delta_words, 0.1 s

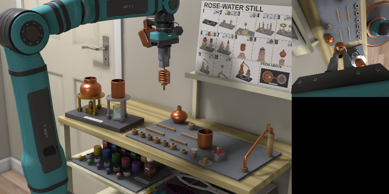R 69 341 1524, 1 100 0, -69 0 -72, 16. Camera 598, 0 29 96, 100 0 0

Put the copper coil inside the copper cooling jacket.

R left 63 up 25 away 16 ccw 1 close 8
